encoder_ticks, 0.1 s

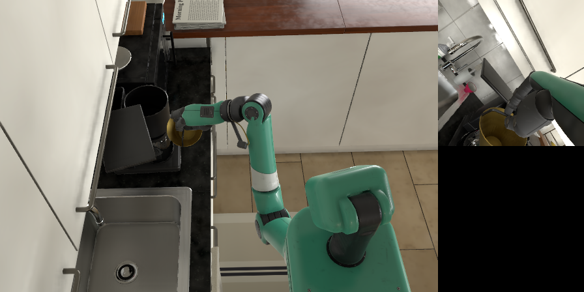R joints -14 36 116 53 -96 -50, 614 337 1272, 41 44 -80, -10 89 44, 1, tips 21 47 153, 30 68 154, 5 69 154. Camera -334 210 2366, 62 1 -78, -1 -100 -3
1884,2460,3365,2649,958,1480,1,21,47,153,30,68,154,5,69,154

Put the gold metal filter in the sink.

1881,2391,3413,2675,957,1539,0,23,59,149,30,59,151,6,65,152
